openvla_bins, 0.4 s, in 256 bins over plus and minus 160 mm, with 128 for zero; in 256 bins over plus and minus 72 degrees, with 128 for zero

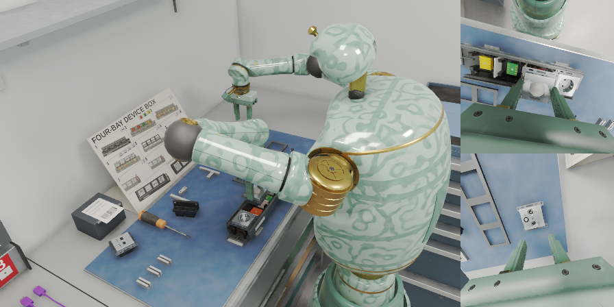R 54 -142 1598, 8 82 57, -85 -25 47, 44. L 79 114 1227, 7 82 56, -52 51 -68, 54. Base. Camera 904, -8 -82 -56

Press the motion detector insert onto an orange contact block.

128 128 128 128 128 128 101 128 150 143 128 128 128 101 128 128 128
